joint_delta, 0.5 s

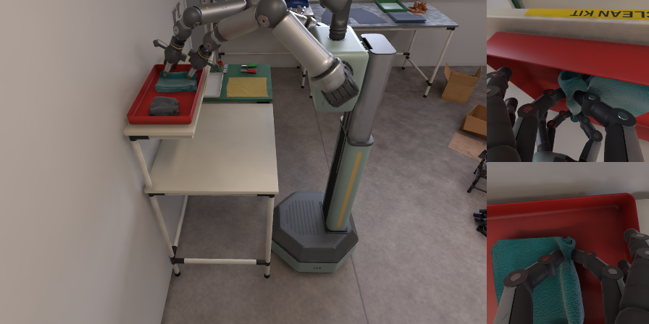R joints 118 1 -123 50 -68 16 -128, 787 -107 377, 48 -10 -87, -5 -99 9, 4, tips 0 -13 143, 23 78 145, 0 9 145, -23 77 145. L joints 139 -6 -140 88 -19 12 99, 677 -109 372, 55 -33 -76, 20 94 -27, 4, tips 0 16 142, 23 -78 145, 0 -6 147, -23 -78 145. Torso joints 768. Base. Camera 366 1243 1039, 4 -74 -67, -100 -3 -2

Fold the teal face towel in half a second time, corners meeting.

R481486574469444425446496t500521490i500501500m500469480r500501500 L528507495539493455574496t500481491i500500500m500535474r500500500 B500500500
